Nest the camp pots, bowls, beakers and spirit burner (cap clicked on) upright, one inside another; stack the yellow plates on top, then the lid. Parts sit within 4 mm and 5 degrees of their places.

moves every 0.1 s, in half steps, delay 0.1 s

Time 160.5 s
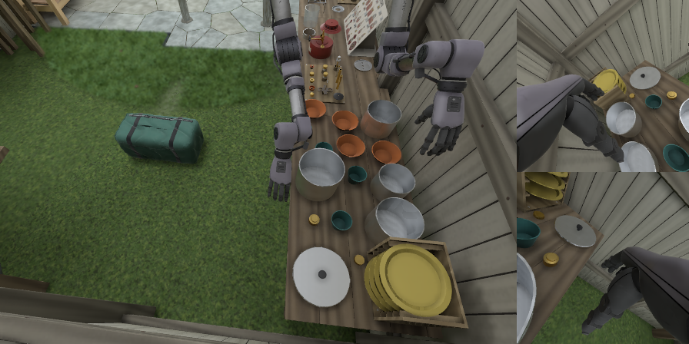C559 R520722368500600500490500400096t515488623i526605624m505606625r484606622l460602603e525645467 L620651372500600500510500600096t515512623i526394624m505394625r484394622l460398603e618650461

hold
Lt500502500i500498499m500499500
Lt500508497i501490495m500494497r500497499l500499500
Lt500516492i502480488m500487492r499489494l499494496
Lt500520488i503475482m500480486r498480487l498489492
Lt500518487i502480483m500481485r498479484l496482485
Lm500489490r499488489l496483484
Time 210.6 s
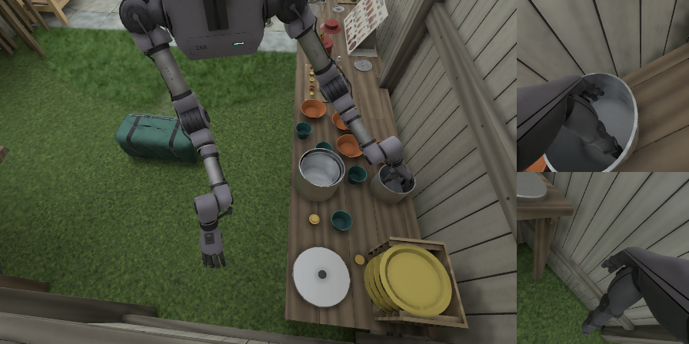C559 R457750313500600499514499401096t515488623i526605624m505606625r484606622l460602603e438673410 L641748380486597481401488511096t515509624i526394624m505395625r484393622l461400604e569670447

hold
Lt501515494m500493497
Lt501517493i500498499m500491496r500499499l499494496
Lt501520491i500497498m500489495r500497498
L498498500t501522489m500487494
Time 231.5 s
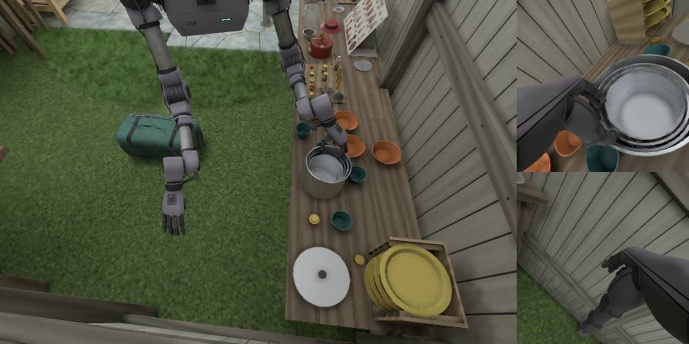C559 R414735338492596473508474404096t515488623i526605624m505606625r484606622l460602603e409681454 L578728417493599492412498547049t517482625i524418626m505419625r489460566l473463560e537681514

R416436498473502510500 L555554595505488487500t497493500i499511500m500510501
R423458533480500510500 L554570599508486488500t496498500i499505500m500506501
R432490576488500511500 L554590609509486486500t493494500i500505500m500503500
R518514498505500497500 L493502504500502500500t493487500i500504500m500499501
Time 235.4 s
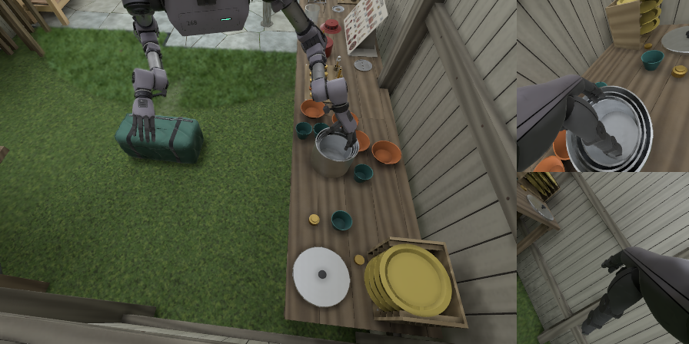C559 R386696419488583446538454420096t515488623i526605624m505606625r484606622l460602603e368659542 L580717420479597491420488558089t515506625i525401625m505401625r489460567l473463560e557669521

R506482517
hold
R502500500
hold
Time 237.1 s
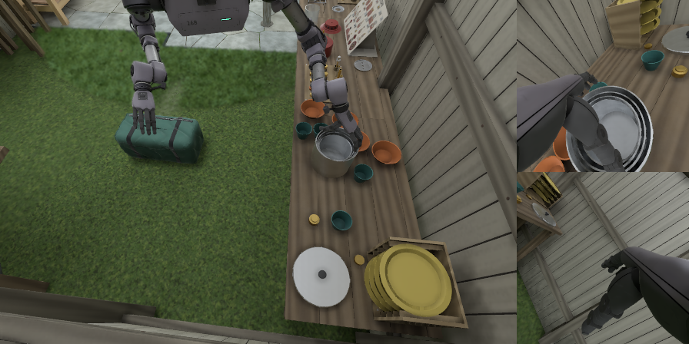C559 R387694421489583445539453421096t515488623i526606624m505606625r484606622l460602603e366656544 L580717420479597491420488558096t515537607i529368605m505367605r481369603l455376583e557669521

Lt500493506i499509508m500510509r501511510l502509510
Lt500490509i499510509m500511509r501511508l502509508
Lt500489508i499511509m500511509r501511507l502509507
Lt500488506i499511508m500511507r501511507l502509507
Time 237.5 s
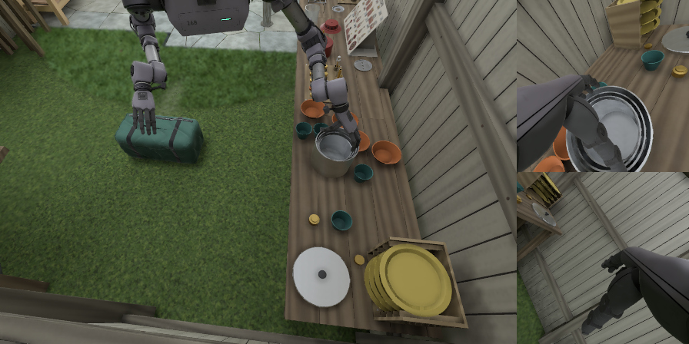C559 R387694421489583445539453421096t515488623i526605624m505606625r484606622l460602603e366656544 L580717420479597491420488558096t516528615i528379615m505379616r483382615l458388595e557669521

Lt500491504i499511507m500511507r501511506l502509507
Li499511506m500511505r501511503l502509506
Lt500497501i499511505m500511503r501510501l502509505
Lt499497501i499506502m500505501r500504500l501503502
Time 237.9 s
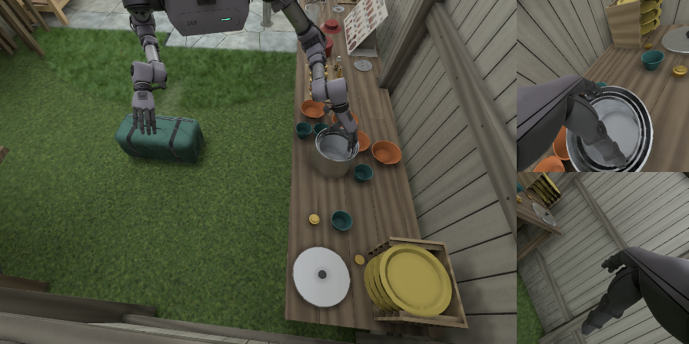C559 R387694421489583445539453421096t515488623i526605624m505606625r484606622l460602603e366656544 L580717420479597491420488558096t516517621i526393624m505393625r484397621l461399604e557669521

Lt499496502i500504501m500504500r500503500
Lt500494503i500504500m500504500
Lt500491503i500501499l500501501
Lt500496501l501503501
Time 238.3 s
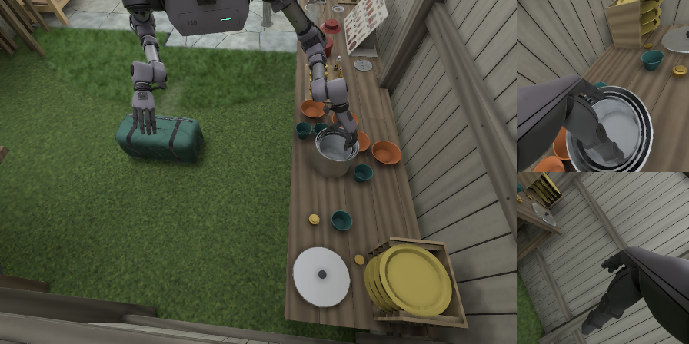C559 R387694421489583445539453421096t515488623i526605624m505606625r484606622l460602603e366656544 L580717420479597491420488558095t515512623i525404627m505400625r485401621l461401605e557669521

Lt500498501i500496498
Lt500497500l500498499
Lt500498500i501494498l499496499
Lt500493501m500502500l500499500
Lt500499500i501493498m500501500l499497499
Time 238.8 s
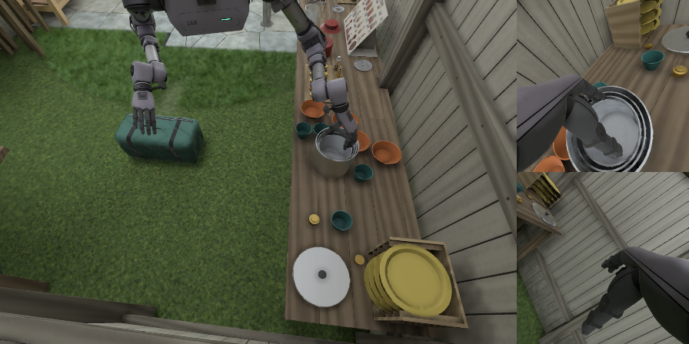C559 R387694421489583445539453421096t515488623i526605624m505606625r484606622l460602603e366656544 L580717420479597491420488558088t515506624i525404627m505401625r485401621l461400604e557669521

Li500497498l500499500
L500512500i500498499m500499500l500502501
L500530500t500501500i500498499
L498546500
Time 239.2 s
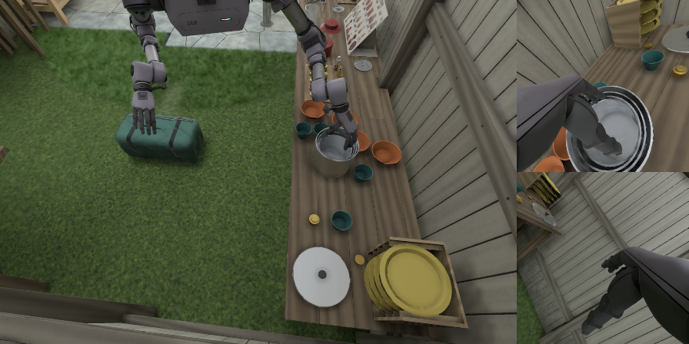C559 R387694421489583445539453421096t515488623i526605624m505606625r484606622l460602603e366656544 L580719420479597491420488558086t515505624i525405627m505402625r485401621l461401605e555671521

L500558500
L500564500t500499500i501493498
L500568500t500492501i501495499m500502500
L498564500500502500500t500487502i500499500m500504501
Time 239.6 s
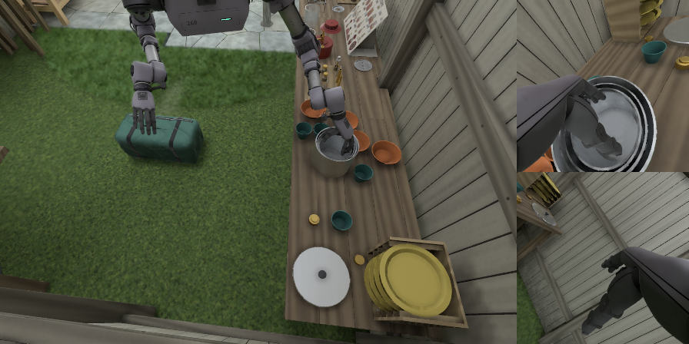C559 R387694421489583445539453421096t515488623i526605624m505606625r484606622l460602603e366656544 L580731420479597491420488558087t515504625i525403627m505401625r485401621l461403606e547676518

L500556500t500502500i500498499m500499500
L500548500t500510499i500497499m500495500r500497500l500498499
L500540500
L500528500t500507499i501494499m500496500r500496500l499497499
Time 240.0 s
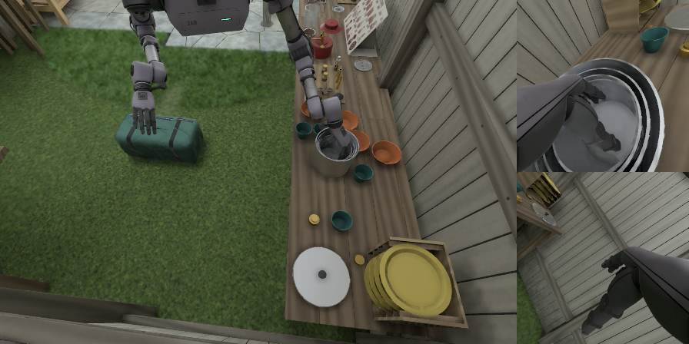C559 R387694421489583445539453421096t515488623i526606624m505606625r484606622l460602603e366656544 L580743420478597491420487559089t515505625i525403627m505400625r484400621l461402606e543679515

Lt500506498i501492497m500494499r499494500l499495497
Li501493498
Lm500495500
Lt500505499m500496500l500500501
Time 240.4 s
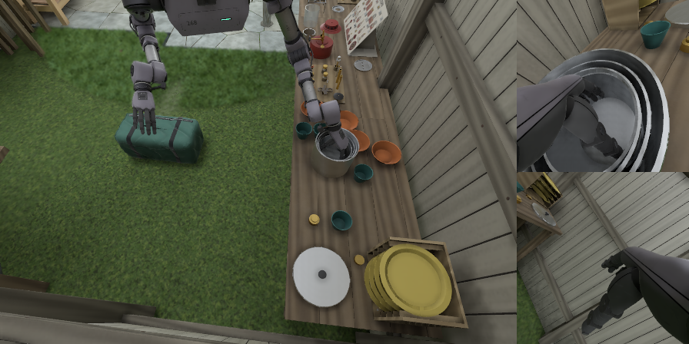C559 R387694421489583445539453421096t515488623i526606624m505606625r484606622l460602603e366656544 L580746420478597491420488559096t515509624i526394624m505395625r484393621l460399603e542679515

Lt500506498m500497499
Lt501507498m500498499l500499499
Ll499498499
Lt501508497
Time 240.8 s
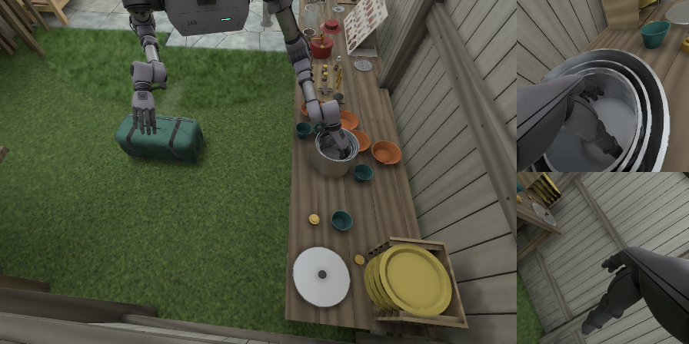C559 R387694421489583445539453421096t515488623i526605624m505606625r484606622l460602603e366656544 L580746420479597491420488559096t515509624i526394624m505394625r484393621l461400604e542680515

Lt500509497
Lt500510497m500496499
Lt501511496l499498499
Lm500496498
Lt501512496l499497498
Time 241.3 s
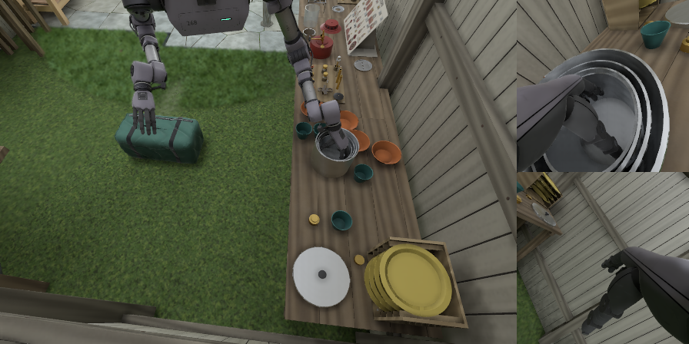C559 R387694421489583445539453421096t515488623i526605624m505606625r484606622l460602603e366656544 L580746420479597491420488559096t515509624i526394624m505394625r484393621l460399604e542680515

Lt501513495
Ll499497498
Lt502514495l499496498
Lt502515494
Lt502516494m500494498l499496497
Ll499495497
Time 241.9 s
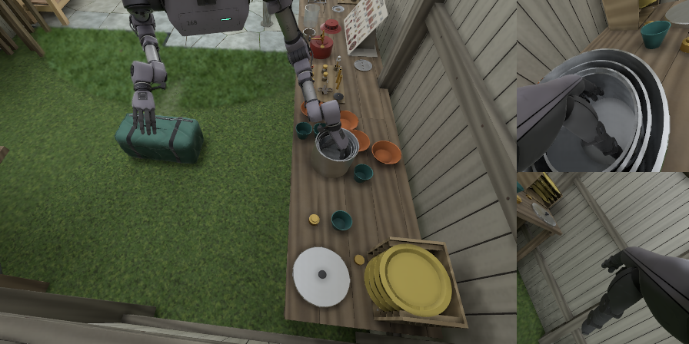C559 R387694421489583445539453421096t515488623i526605624m505606625r484606622l460602603e366656544 L580746420479597491420488559096t515509624i526394624m505394625r484393621l460399603e542679515

Lt502517493
Lt502518493m500494498
Lt503519492
Lm500494498
Lt503520492l499495497
Lt503521491
Lt503522491m500494498
Ll499494496
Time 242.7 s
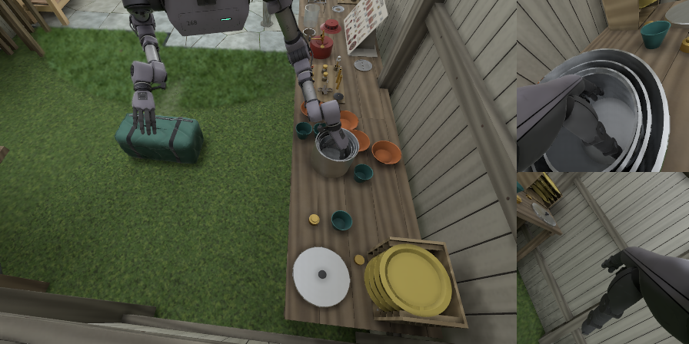C559 R387694421489583445539453421096t515488623i526606624m505606625r484606622l460602603e366656544 L580746420479597491420488559096t514509624i526394624m505393625r484393621l460399604e542679515

Lt504523490
Lm500494497
Lt504524490
Lt504524489m500493497l498493495
Lt504527486i500498498m500488495r500497499l498491494
Lt504528486
Lt505528486m500487494r500498499l498490493
Lt505527486m500486494
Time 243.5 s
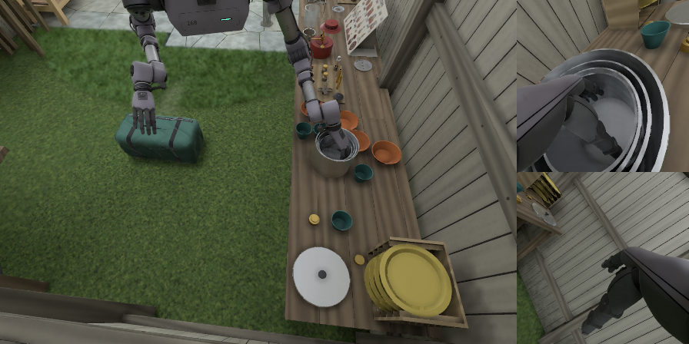C559 R387694421489583445539453421096t515488623i526606624m505606625r484606622l460602603e366656544 L580746420479597491420488559096t514509624i526392622m505395625r484390621l460398603e542680515

Lt506526486i500499500m500486494l498490493
Lt506527486m500486494l498490492
Lt506529486l498490492
Lt506529486m500487495l498489491
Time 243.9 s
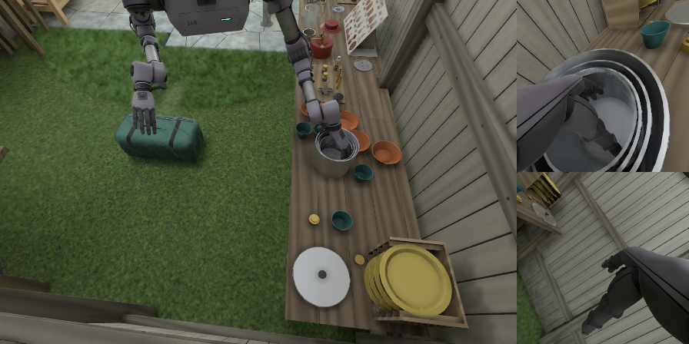C559 R387694421489583445539453421096t515488623i526606624m505606625r484606622l460602603e366656544 L580746420478597491420488559096t515506625i526391622m505391623r484390620l460397602e542679515

Lt507529486
Ll497489491
Lt507529486
Ll498490491
Lt508529487m500490496l498490491
Lt508528487m500491496l498490491
Ll498490491
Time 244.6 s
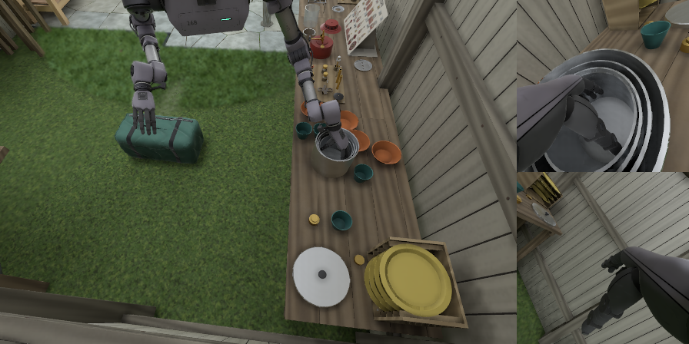C559 R387694421489583445539453421096t515488623i526606624m505606625r484606622l460602603e366656544 L580745420478597491420488559096t516505625i526391622m505388623r484390620l460397602e542679515

Lm500492496l498490491
L498500500t508528487m500492496l498490491
Lt508527487m500493496l498490491
Ll498490491
Ll498489491
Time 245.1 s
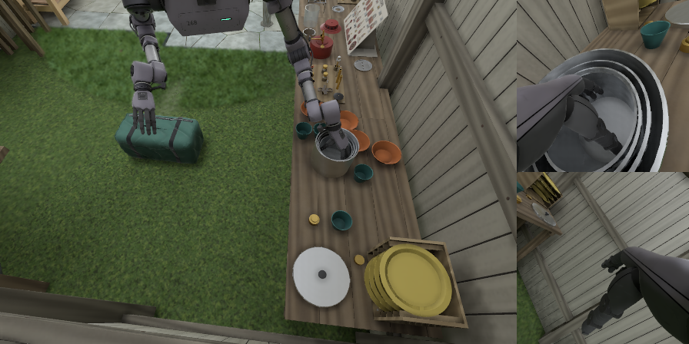C559 R387694421489583445539453421096t515488623i526606624m505606625r484606622l460602603e366656544 L580746420478597491420488559096t516505625i526391622m505390623r484390620l460397603e542679515

Lt508527488m500492497l498489491
Lt508526488
Ll498489491
Lt507526488l498489491
Lm500494497l498489491
hold
Lt507525488
Lt507525489m500494498
hold
Lt506524489m500495498l498489491
hold
Lt506523489m500496498
Lt506523490
Lm500496498
Lt506522490
Lm500497498
Lt506521491m500497499
hold
Lt500517495i500505502m500501500l499495496
Lt499501500i499512503m500507501l499497498
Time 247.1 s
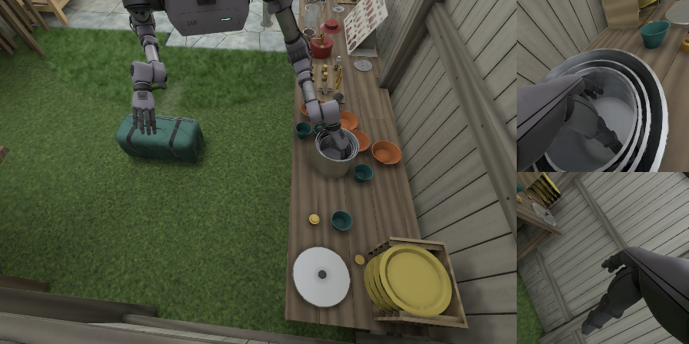C559 R387694421489583445539453421096t515488623i526606624m505606625r484606622l460602603e366656544 L580746420478597491420488559096t517505625i526392623m505390623r484390620l460397603e542680515

Lt499483502i499517504m500510502l499497498
Lt500483501i500508502m500505501l499497498
Lt500490500i500500501m500501501
L498500502t499510497i501491498m500495499r500499499
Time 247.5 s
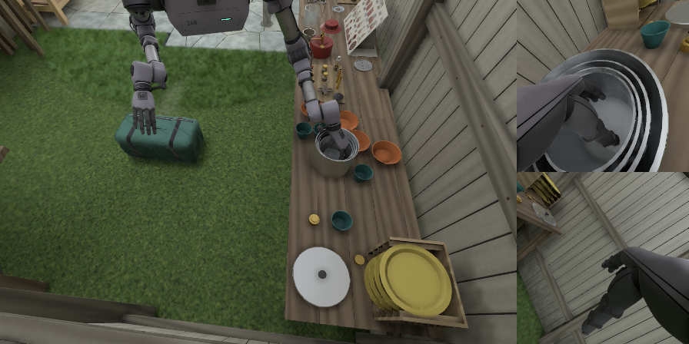C559 R387694421489583445539453421096t515488623i526605624m505606625r484606622l460602603e366656544 L580746420479597491420488559074t516491626i525404626m505398625r484390620l460396602e542679515

L495500503t499516498i501494499m500500501r501506501l501503502
L495500505t500518498i501493499m500498501r500504502l500502501
L495498503t500507500i500500501m500503501r501507502l501504502
L497498503t500507499i500499500m500499500r500501501l500499500
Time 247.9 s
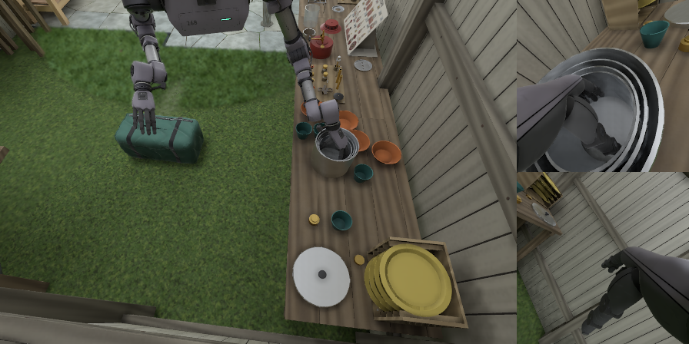C559 R387694421489583445539453421096t515488623i526605624m505606625r484606622l460602603e366656544 L579745421479597491420488559096t515508624i526396625m505396626r484395622l461401605e541679516

L495500503t500508497i500496498m500496498r500496499l499496498
Lt500514494i501492496m500491497r499491497l498490494
Lt500519490i501489494m500491495r499491495l498489493
Lt501523488i501490494m500487492r499492495l498490493
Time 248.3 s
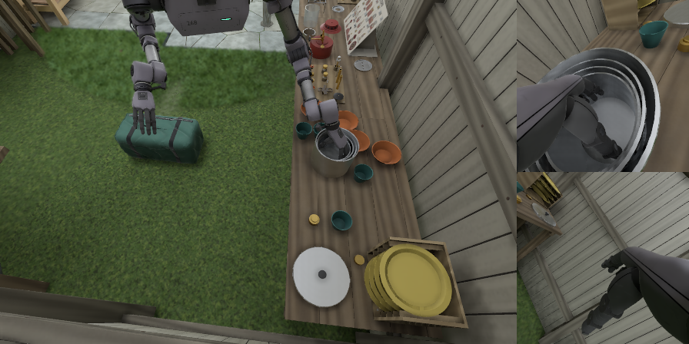C559 R387694421489583445539453421096t515488623i526606624m505606625r484606622l460602603e366656544 L578745421478597491420488559096t513509622i527389621m505393624r483388619l460397603e541680516

Lt503526487r499494496l498490492
Lt504530485i501495497m500484492r499494497l498490492
L502500500t505535481i501495497m500483492r500495497l498489491
Lt505539478i501495497m500483491
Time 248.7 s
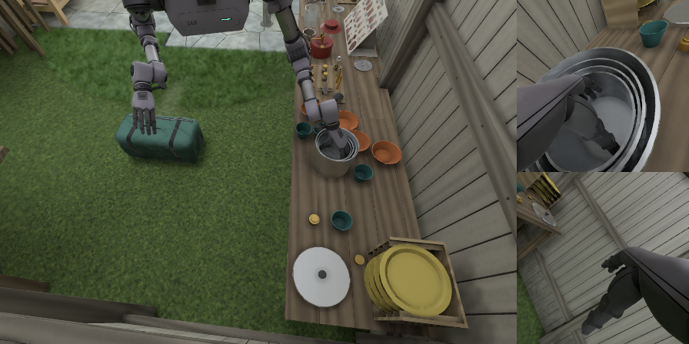C559 R387694421489583445539453421096t515488623i526606624m505606625r484606622l460602603e366656544 L578745421478597491420487559096t512504625i527386618m505389621r483384616l460395601e541679516

Lt506542476i501494497m500483491r500496497l497488490
Lt507543476m500484491r500496498
Lm500484491l497488489
L497500497t508545475m500483491r500496498l497489490
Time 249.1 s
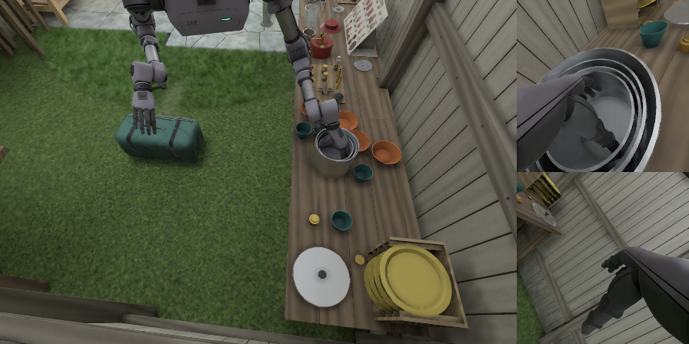C559 R387694421489583445539453421096t515488623i526605624m505606625r484606622l460602603e366656544 L578745421478597491420487559096t513502626i527384617m505385619r483382615l459393600e541679516

L492500491t509545475i501495498l497489489
L488500484t510545475m500483491l497488488
L486500481t511546475l497487487
L483500477t511546475m500483491l497487487
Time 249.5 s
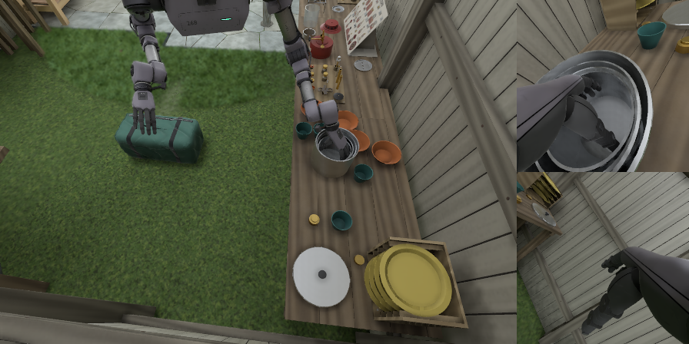C559 R387694421489583445539453421096t515488623i526605624m505606625r484606622l460602603e366656544 L577745419478597491420487559096t514501626i527383617m505384619r483382614l459393600e539681514

L480500472t512546475r500498499l497487487
L476500462t513545475m500483491l497488488
L470500455l497488488
L465500450m500483491l497488488
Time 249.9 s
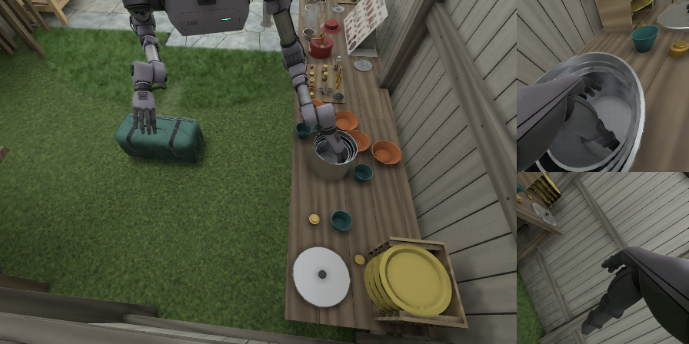C559 R387694421489583445539453421096t515488623i526606624m505606625r484606622l460602603e366656544 L572745412478597491420487559096t514501626i527382617m505383619r483382614l459393600e534683507

L465500450i500497499r500498500l497488488
L465498450l497488488
L467498450i500497498m500482490l497488488
L467498450l497488488
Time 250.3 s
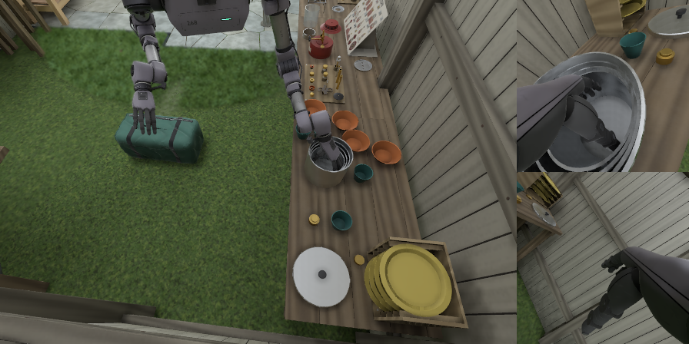C559 R387694421489583445539453421096t515488623i526606624m505606625r484606622l460602603e366656544 L566745403478597491420487559096t515501626i527382618m505383619r483381615l459393600e527685498

L467498450i500498498r500500499l497488488
L465498450l497488488
L467498452498500500500m500481490l497488488
L470498455l497488488
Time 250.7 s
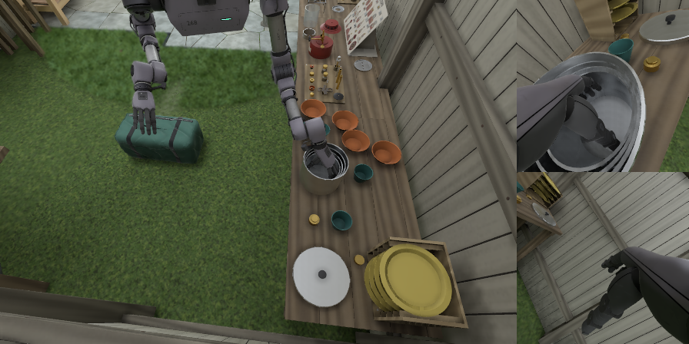C559 R387694421489583445539453421096t515488623i526605624m505606625r484606622l460602603e366656544 L559745394478597491420487559096t515501626i527383617m505383619r483382614l459393600e521686489

L475498460i500498499l497488488
L482498471r500499500l497488488
L490498484l497488488
Li500498500l497488488
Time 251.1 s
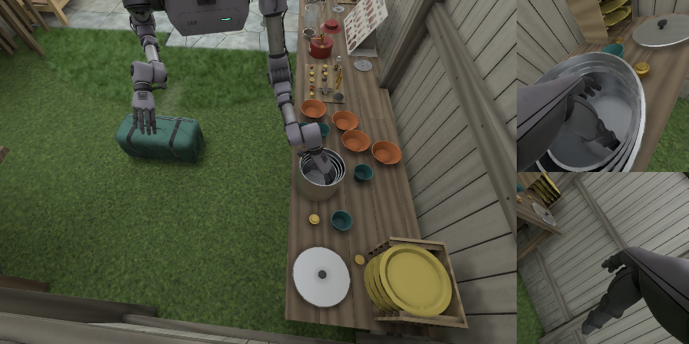C559 R387694421489583445539453421096t515488623i526605624m505606625r484606622l460602603e366656544 L556745389478597491420487559096t515501626i527383617m505383619r483382615l459393600e518685484

Ll497488488
Ll497488488
Ll497488488
Li500499499m500481489l497488488
Ll497488488
Lm500480489r500501500l497488488
Ll497488488
Ll497488488
Ll497488488
Ll497488488
Ll497488488
Li500499500l497488488
Lm500480489l497488488
Li500500499l497488488
Li500500499l497488488
Ll497488488
Li500500501l497488488
Ll497488488
Ll497488488
Lm500479488l497488488
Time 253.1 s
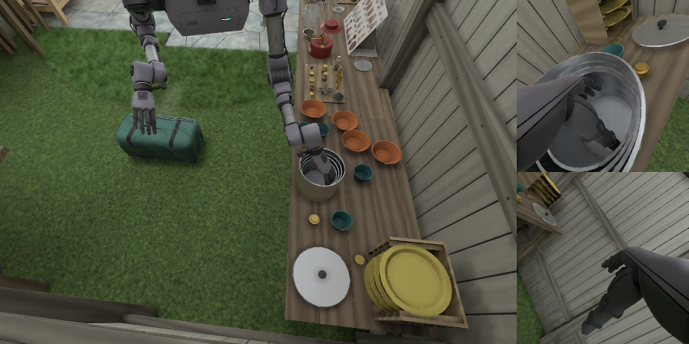C559 R387694421489583445539453421096t515488623i526606624m505606625r484606622l460602603e366656544 L556745389478597491420487559096t515501626i527383618m505383619r483383615l459393600e518685484

Ll497488488
Ll497488488
Ll497488488
Ll497488488
Ll497488488
Ll497488488
Ll497488488
Ll497488488
Ll497488488
Ll497488488
Ll497488488
Ll497488488
Ll497488488
Ll497488488
Ll497488488
Ll497488488
Ll497488488
Ll497488488
Lm500478487l497488488
Ll497488488
Ll497488488
Ll497488488
Ll497488488
Ll497488488
Ll497488488
L500498502l497488488
L503498505l497488488
L508500509l497488488
L510500510l497488488
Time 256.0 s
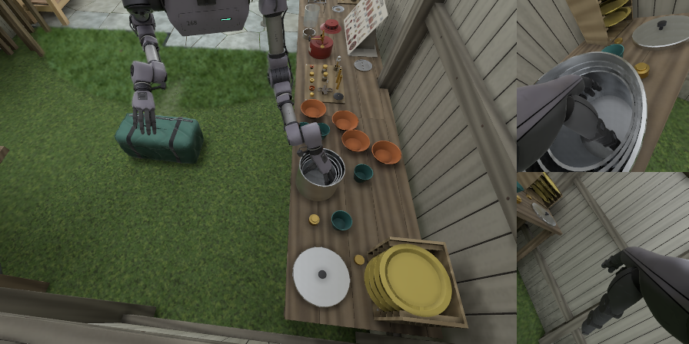C559 R387694421489583445539453421096t515488623i526605624m505606625r484606622l460602603e366656544 L556745389478597491420487559096t516501626i527383618m505383619r483383615l459394600e519685485

L509500512l497487488
L507500513l497488488
L509500512l497487488
L508500510l497488488
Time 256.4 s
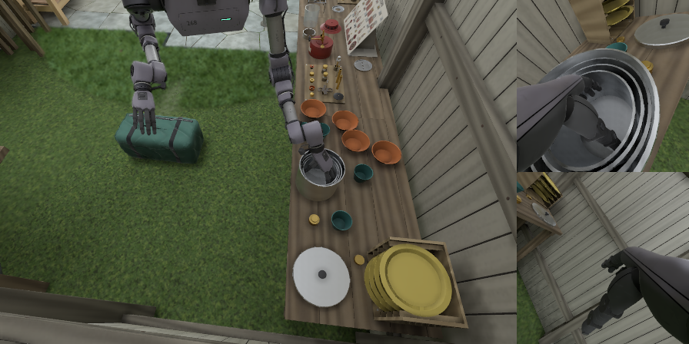C559 R387694421489583445539453421096t515488623i526605624m505606625r484606622l460602603e366656544 L558745392478597491420487559096t517501626i527383618m505383619r483383615l459394600e520685487

L506500507l497487488
Ll497488488
L498500498l497487487
L497500495l497488488
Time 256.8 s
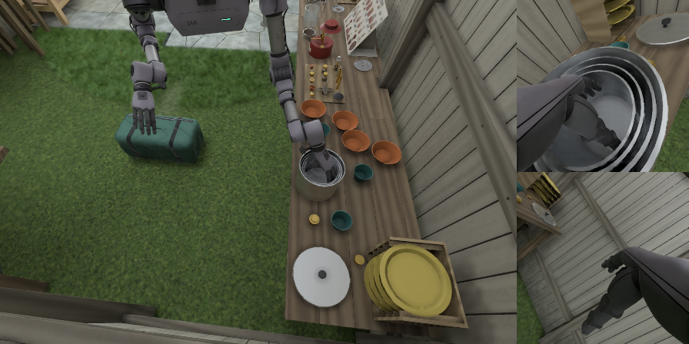C559 R387694421489583445539453421096t515488623i526605624m505606625r484606622l460602603e366656544 L559745392478597491420487559096t517501626i527383618m505383619r483383615l459394600e521685488

L494500491l497487488
L494500491l497488488
L492498491l497487488
L494498491l497488488
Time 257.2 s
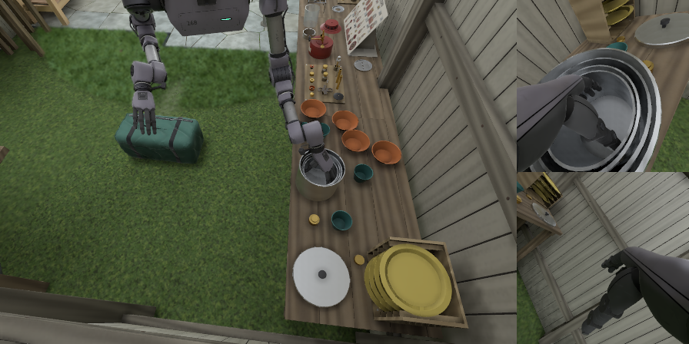C559 R387694421489583445539453421096t515488623i526606624m505606625r484606622l460602603e366656544 L557745391478597491420487559096t517501626i527383618m505383619r483383615l459394600e520685486

Ll497487487
Ll497488488
L500500502l497487488
L501500506l497488488
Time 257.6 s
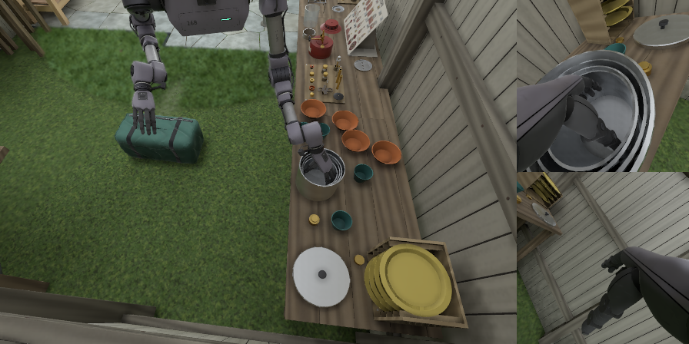C559 R387694421489583445539453421096t515488623i526606624m505606625r484606622l460602603e366656544 L557745390478597491420488559096t517501626i527383618m505383619r483383615l459394600e519685486

L503500505l497487487
L503500503m500478486l497488488
Ll497487487
Ll497488488
Ll497487488
